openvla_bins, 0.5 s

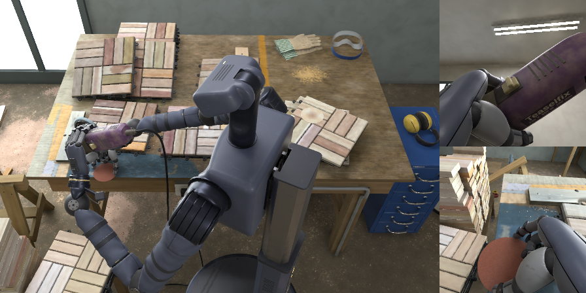R -466 92 1739, -15 94 29, -96 -22 20, 55, tips 16 -1 125, 16 96 126, 6 44 74, -10 40 65, -21 39 59. L -375 -42 1307, 41 -74 54, 41 67 61, 44, tips 18 -8 126, 20 -69 124, 4 -63 124, -12 -67 122, -27 -75 109. Base. Camera 1380, 1 -66 -75

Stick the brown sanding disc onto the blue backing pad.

128 128 128 128 128 128 92 128 131 128 128 126 128 128 128 125 128 128 125 128 128 126 128 128 128 128 128 128 76 128 128 128 128 128 128 128 128 128 128 128 128 128 128 128 128 128 128
